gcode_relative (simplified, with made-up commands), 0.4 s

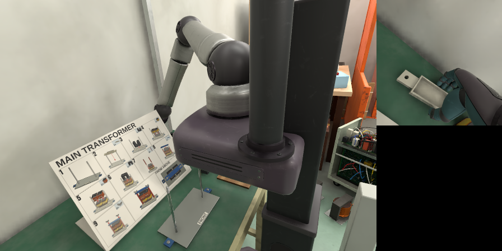R 577 -143 25, -5 0 -100, 100 7 -5, 56, tips 15 11 125, 21 82 126, 4 82 125, -12 82 122, -27 84 109. Base. Camera -133 456 539, 55 -72 -42, -82 -56 -12

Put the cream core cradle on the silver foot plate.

G91 G1 X0.0 Y0.0 Z-0.8 A0.0 B0.0 C0.0 S32.3
M100 (thumb) 0.2 5.6 0.0
M100 (index) -0.1 -7.5 0.0
M100 (middle) 0.1 -7.7 0.1
M100 (ring) 0.0 -7.8 0.0
M100 (little) 0.0 -5.9 0.0
